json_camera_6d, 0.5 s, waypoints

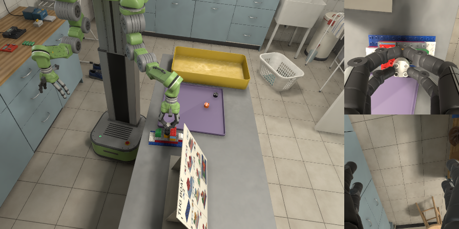R -682 -132 1364, -8 69 72, 97 23 -11, 126, tips 18 -74 147, 18 74 147, -18 74 147, -18 -74 147. L -19 55 1216, -9 81 58, -100 -9 -3, 0, tips 18 9 143, 18 -7 143, -18 -18 146, -18 17 146. Base. Camera 1044, 8 -70 -71
{"right": {"position": [-0.682, -0.132, 1.364], "rotation": [0.236, -0.684, 0.690, 0.968, 0.225, -0.108], "gripper": 0.126, "thumb": [0.018, -0.074, 0.147], "index": [0.018, 0.074, 0.147], "middle": [-0.018, 0.074, 0.147], "ring": [-0.018, -0.074, 0.147]}, "left": {"position": [-0.019, 0.055, 1.216], "rotation": [-0.029, 0.575, -0.818, -0.995, -0.093, -0.029], "gripper": 0.000, "thumb": [0.018, 0.009, 0.143], "index": [0.018, -0.007, 0.143], "middle": [-0.018, -0.018, 0.146], "ring": [-0.018, 0.017, 0.146]}, "base": [0.000, 0.000, 0.000]}

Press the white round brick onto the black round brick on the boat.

{"right": {"position": [-0.682, -0.132, 1.364], "rotation": [0.236, -0.684, 0.690, 0.968, 0.225, -0.108], "gripper": 0.126, "thumb": [0.018, -0.074, 0.147], "index": [0.018, 0.074, 0.147], "middle": [-0.018, 0.074, 0.147], "ring": [-0.018, -0.074, 0.147]}, "left": {"position": [-0.021, 0.060, 1.216], "rotation": [-0.022, 0.571, -0.821, -0.996, -0.084, -0.031], "gripper": 0.001, "thumb": [0.018, 0.009, 0.144], "index": [0.018, -0.007, 0.143], "middle": [-0.018, -0.007, 0.142], "ring": [-0.018, 0.006, 0.142]}, "base": [0.000, 0.000, 0.000]}
